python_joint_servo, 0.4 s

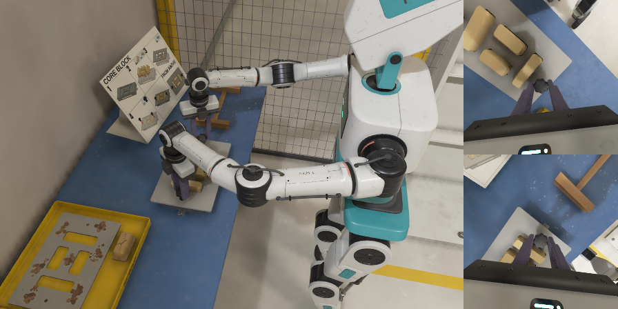R joints 71 1 -50 44 47 -100 90, 610 -89 909, 1 -1 -100, -85 -52 0, 37. L joints 86 20 -92 54 -91 85 -96, 604 172 909, 0 0 -100, -76 65 0, 37. Torso joints 393. Base. Camera 267 928 1942, 15 -67 -73, -98 -22 0
right.servo_j([1.233, 0.017, -0.872, 0.767, 0.819, -1.750, 1.576])
right.gripper.move(0.037)
left.servo_j([1.495, 0.342, -1.604, 0.944, -1.590, 1.483, -1.668])
left.gripper.move(0.037)
torso.move(0.393)
base.move(0.000, 0.000, 0.000)

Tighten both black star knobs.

right.servo_j([1.205, -0.006, -0.782, 0.774, 0.737, -1.780, 2.441])
right.gripper.move(0.028)
left.servo_j([1.495, 0.352, -1.606, 0.958, -1.593, 1.474, -2.550])
left.gripper.move(0.028)
